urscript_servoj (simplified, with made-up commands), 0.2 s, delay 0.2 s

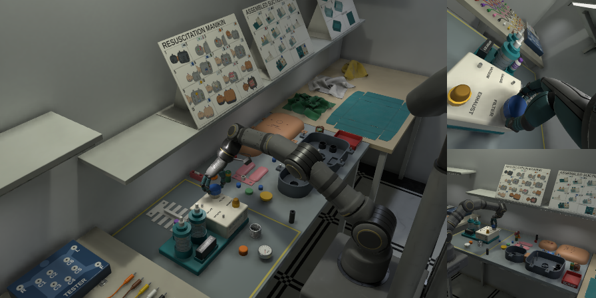R joints -5 53 -31 59 64 75 -98, 609 4 121, 0 0 -100, 41 91 0, 42, tips 13 10 105, 20 65 106, 6 66 105. Torso joints 515. Base. Camera -68 885 1018, 49 -68 -55, -81 -58 0
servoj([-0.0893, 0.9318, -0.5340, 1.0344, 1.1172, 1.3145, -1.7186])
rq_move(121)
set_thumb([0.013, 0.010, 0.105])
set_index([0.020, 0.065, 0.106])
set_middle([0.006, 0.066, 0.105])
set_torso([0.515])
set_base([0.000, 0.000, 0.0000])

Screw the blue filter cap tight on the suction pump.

servoj([-0.3972, 0.7070, -0.7103, 1.5010, 1.1768, 0.7703, -1.2376])
rq_move(177)
set_thumb([0.014, 0.029, 0.102])
set_index([0.019, 0.057, 0.104])
set_middle([0.006, 0.056, 0.104])
set_base([0.000, 0.000, 0.0001])
